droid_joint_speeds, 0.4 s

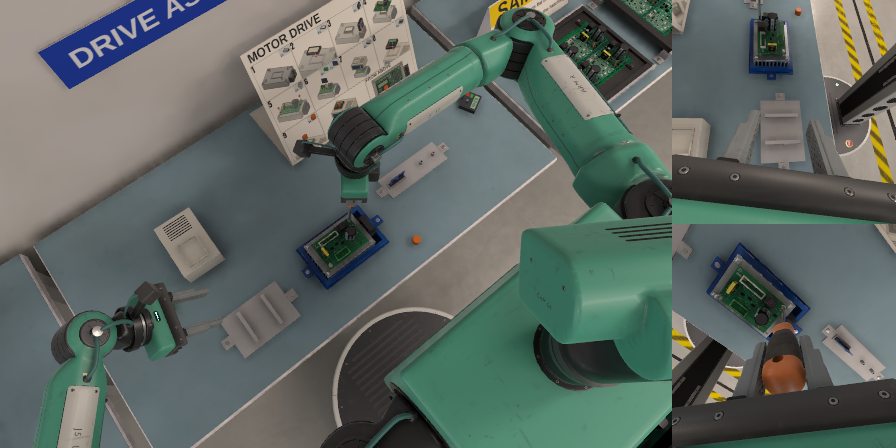R joints 78 25 -82 118 -99 97 39, 450 -35 211, 1 0 -100, 79 -62 0, 32. L joints 60 83 -71 116 -52 67 -81, 426 312 223, -13 -72 -68, -98 18 -1, 48. Torso joints 733. Base. Camera 174 228 1064, 27 -22 -94, -62 -79 1

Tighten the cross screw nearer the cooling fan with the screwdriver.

[0.04, 0.00, -0.09, -0.02, 0.00, -0.08, -0.86, 0.89, 0.00, -0.01, 0.00, -0.01, 0.00, 0.01, 0.00, 0.56, -0.001, 0.000, 0.000, 0.000]
